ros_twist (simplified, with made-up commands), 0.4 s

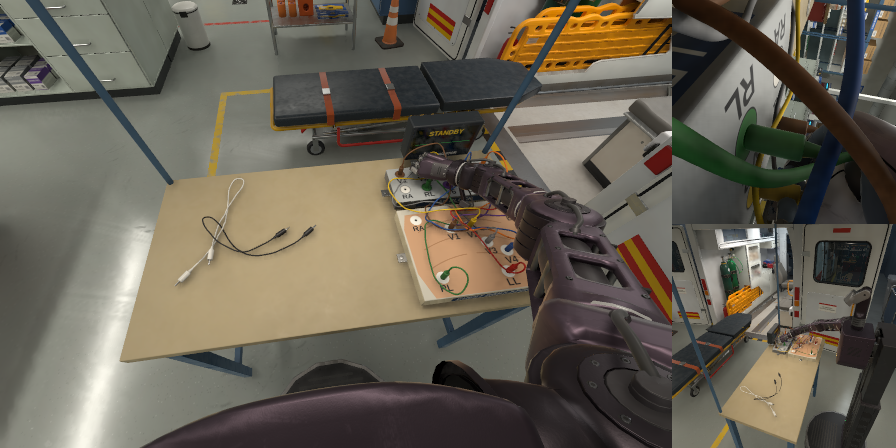R 644 -331 902, 82 -9 -56, 18 98 11, 0, tips 8 29 89, 15 47 93, 6 38 53, -9 36 47, -19 36 43. Base. Head -8 57. Camera 117 -10 1470, 54 -8 -84, -14 -99 0

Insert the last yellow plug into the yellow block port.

twist: {linear: {x: 0.000, y: 0.000, z: 0.000}, angular: {x: 0.00, y: 0.00, z: 0.00}}
gripper: {position: 0.000}
thumb: {thumb_x: 0.000, thumb_y: 0.000, thumb_z: 0.000}
index: {index_x: 0.000, index_y: 0.000, index_z: 0.000}
middle: {middle_x: 0.000, middle_y: 0.000, middle_z: 0.000}
ring: {ring_x: 0.000, ring_y: 0.000, ring_z: 0.000}
little: {little_x: 0.000, little_y: 0.000, little_z: 0.000}
cmd_vel: {linear: {x: 0.000, y: 0.000}, angular: {z: 0.000}}
head: {pan: 0.00, tilt: 0.00}
